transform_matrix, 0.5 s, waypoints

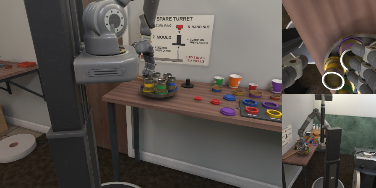R 211 389 143, -15 -10 -98, 81 55 -18, 79, tips 0 -53 176, 30 50 178, 0 50 178, -30 49 177. Base. Camera 115 -693 458, 8 92 -39, 100 -9 -1
matrix: -0.562 0.813 -0.153 0.211 0.827 0.553 -0.097 0.389 0.006 -0.181 -0.983 0.143; gripper: 0.079; thumb: 0.000 -0.053 0.176; index: 0.030 0.050 0.178; middle: 0.000 0.050 0.178; ring: -0.030 0.049 0.177
base: 0.000 0.000 0.000

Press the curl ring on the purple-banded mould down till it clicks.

matrix: -0.569 0.808 -0.152 0.210 0.823 0.559 -0.105 0.388 0.000 -0.185 -0.983 0.127; gripper: 0.080; thumb: 0.000 -0.053 0.175; index: 0.030 0.053 0.179; ring: -0.030 0.052 0.179
